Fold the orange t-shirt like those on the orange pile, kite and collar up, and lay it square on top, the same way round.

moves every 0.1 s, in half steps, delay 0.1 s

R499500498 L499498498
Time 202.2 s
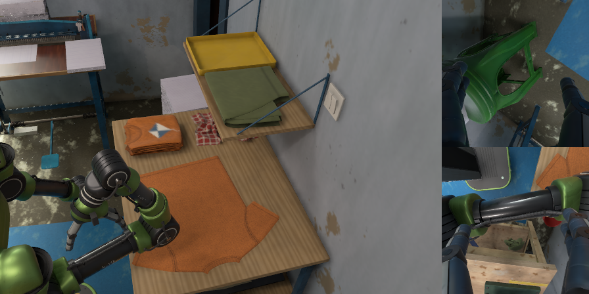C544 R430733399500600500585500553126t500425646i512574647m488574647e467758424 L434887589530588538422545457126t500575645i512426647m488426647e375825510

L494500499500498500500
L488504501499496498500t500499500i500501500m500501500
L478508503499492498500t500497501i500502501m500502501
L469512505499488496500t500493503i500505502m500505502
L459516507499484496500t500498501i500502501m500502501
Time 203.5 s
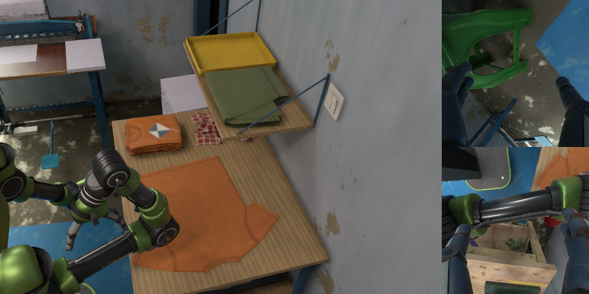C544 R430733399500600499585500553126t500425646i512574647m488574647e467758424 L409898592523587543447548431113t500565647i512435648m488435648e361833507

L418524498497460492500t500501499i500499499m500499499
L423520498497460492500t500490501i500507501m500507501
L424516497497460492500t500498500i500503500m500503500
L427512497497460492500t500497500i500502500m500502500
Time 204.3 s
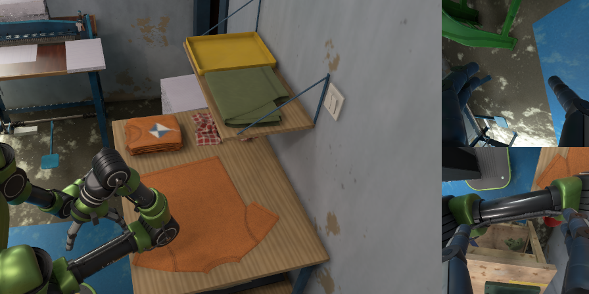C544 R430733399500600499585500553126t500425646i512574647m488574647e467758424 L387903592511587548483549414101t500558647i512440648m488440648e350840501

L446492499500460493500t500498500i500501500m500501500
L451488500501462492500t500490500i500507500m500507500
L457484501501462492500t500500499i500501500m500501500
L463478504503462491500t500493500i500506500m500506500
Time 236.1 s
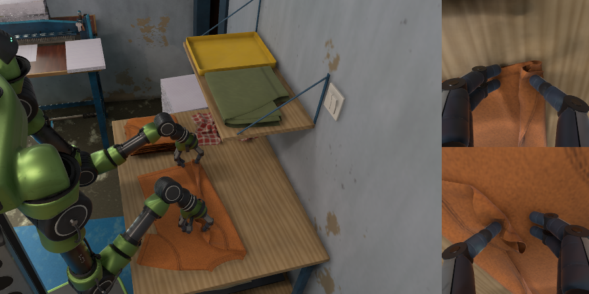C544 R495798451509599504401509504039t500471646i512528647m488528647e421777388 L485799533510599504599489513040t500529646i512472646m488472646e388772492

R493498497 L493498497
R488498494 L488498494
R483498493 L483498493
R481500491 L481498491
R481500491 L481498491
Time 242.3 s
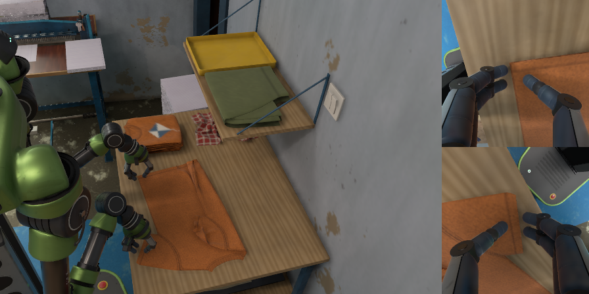C544 R449799428502600499402503520020t500481646i512518647m488518646e409771353 L437799511502600501599497517021t500519645i512481647m488481647e347776471

R500516493498500494500 L503520498500500493500
R499514496 L502516499501500494500
R499510496 L500514500
R499508498 L500512500
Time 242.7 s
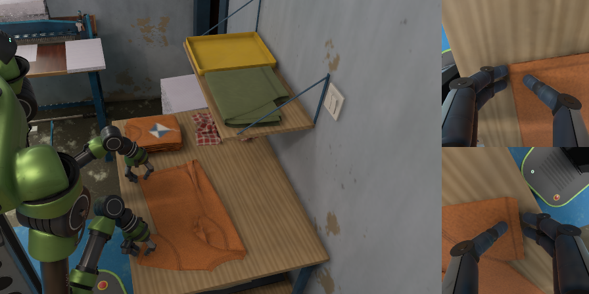C544 R449801427505600499402505520020t500481646i512518647m488518646e410771351 L437801511505600501598495517021t500519645i512482646m488482646e345775470

R500506500
R501506502 L500508500
R501506502
L500506500
Rt500500499
Li500499501
R500504500m500501501 Lt500500501
hold
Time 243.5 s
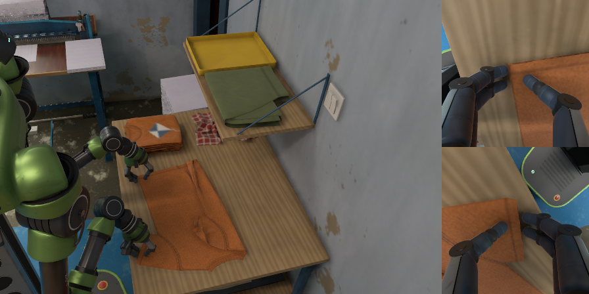C544 R449801427505600499402505520020t500480646i512518646m488518646e410771351 L437801511505600501598495517021t500519646i512482647m488482647e345775470

hold
Ri500501501 Lm500500501
Rt500499501m500502501 Lt500501500
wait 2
R503504500t500501499i500499500m500499500 Lt500497499i500501500m500501500
Rt500505498i500496499m500496499 L503506500t500494498i500504499m500504499
R506504501t500511496i500492497m500492497 L506506501t500489496i500508497m500508497
R507502500t500517493i500487495m500487495 L508506501t500484494i500512496m500512496
R509500499t500515494i500488496m500488496 L508504501t500480490i500516494m500517494
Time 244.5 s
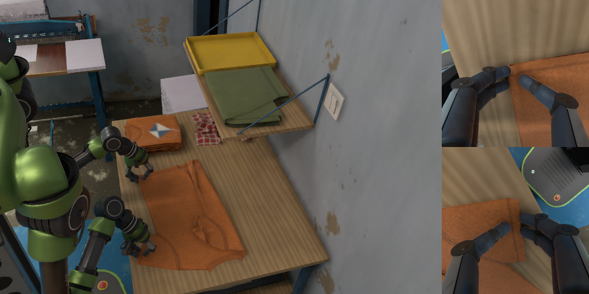C544 R450802427505600499402505520000t500493640i512509643m488508643e409771351 L438802511505600501598495517000t500506641i512491644m488490644e345776471

R508500497t500517491i500486494m500486494 L508502501t500483491i500515494m500515494
R508502497t500512494i500488496m500489496 L508502501t500487493i500513495m500512495
R508504497t500511495m500490496 L508504501t500486493
R508504497i500488495m500490496 L508508501i500513495
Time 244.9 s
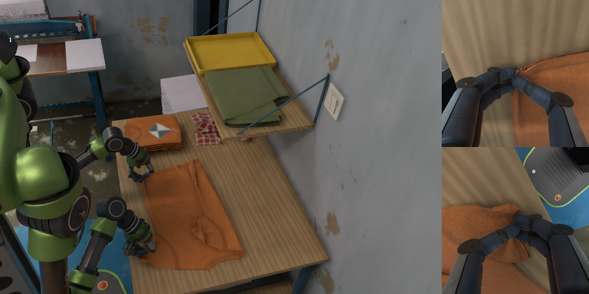C544 R451802426505600499402505520000t500498639i512506643m488504642e408771351 L439802511505600501598495517000t500504640i512492643m488493643e346776471

R508504497t500511495i500488495m500490496 L508510501m500511495
R506504498t500512494i500487494m500490496 Lm500512495
R504504499 L504508499
Ri500486494m500489495 L503508500
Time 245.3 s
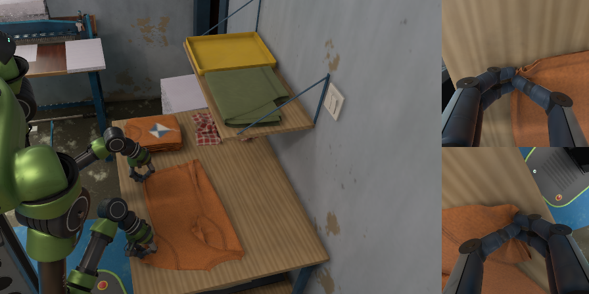C544 R452802426505600499402505520000t500498639i512506644m488503643e408770351 L440802511505600501598495517000t500504640i512492643m488494643e347776472

Rt500512494 L503506500
hold
Rt500513493m500489495 Li500514494
R502506499 Lt500486492
hold
Rm500488494
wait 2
R503500500 L503504500
R506496501 L503502500
R509486503 L506496501
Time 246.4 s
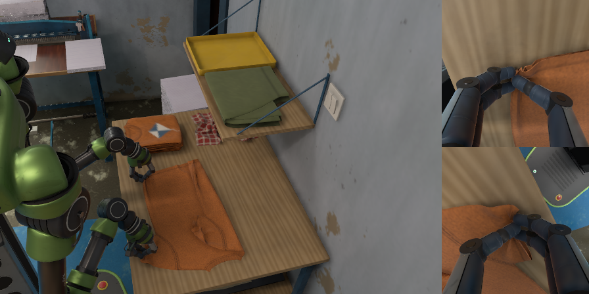C544 R453802426505600499402505520000t500498640i512505644m488503643e407771352 L440802511505600501598495517000t500504640i512492644m488494643e347776472

R511478505i500486493 L506492501
R513468505 L507486503
R515462507t500513493i500486493 L505480504
R520454508 L508474504
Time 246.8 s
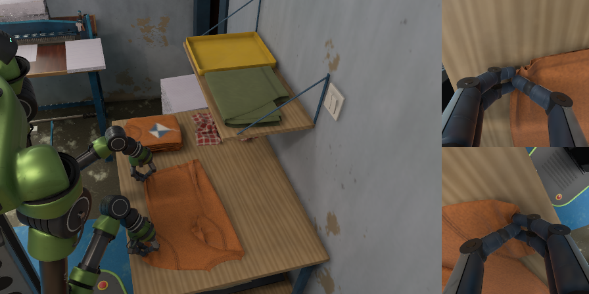C544 R455797427505600499402505520000t500499640i512505644m488502643e407772355 L441800512505600501598495517000t500504640i512492644m488494643e349776473

R524448510 L511472505
R530444511 L513470505
R534442513499500498500 L515470507
R538444515i500485493 L517470507
